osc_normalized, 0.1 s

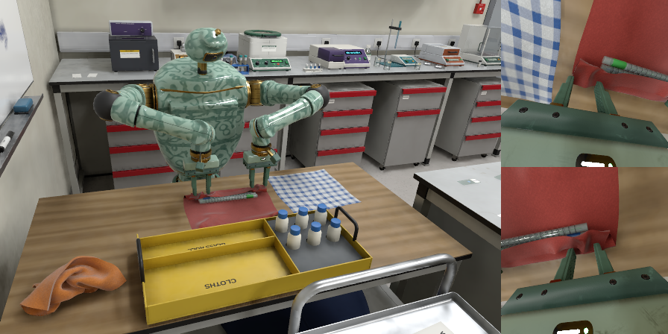R 517 -87 826, 0 0 -100, -1 -100 0, 35. L 518 120 829, -1 0 -100, 1 -100 0, 40. Base. Camera 1590 -311 1462, -84 31 -44, 32 94 5

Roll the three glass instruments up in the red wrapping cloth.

[0.000, -0.002, -0.010, 0.000, 0.000, 0.000, 0.37, 0.000, 0.002, -0.012, 0.000, 0.000, 0.000, 0.27, 0.000, 0.000, 0.000]
